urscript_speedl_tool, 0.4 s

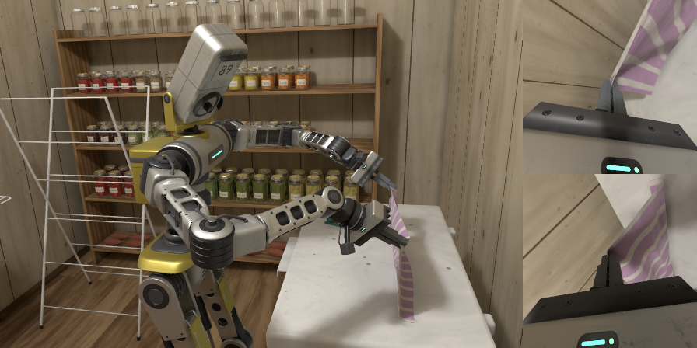R 305 481 960, 84 54 6, -51 73 47, 2. L 389 480 1334, 75 57 -33, -62 78 -8, 2. Base. Camera 1535, -1 30 95, 100 4 0

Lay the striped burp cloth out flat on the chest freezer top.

speedl(in_tool([0.045, 0.153, -0.045, -0.16, -0.02, 0.00]), a=5) # right
rq_move(255) # right
speedl(in_tool([-0.027, 0.158, -0.042, -0.15, 0.03, -0.04]), a=5) # left
rq_move(255) # left
set_base([0.000, 0.000, 0.000])
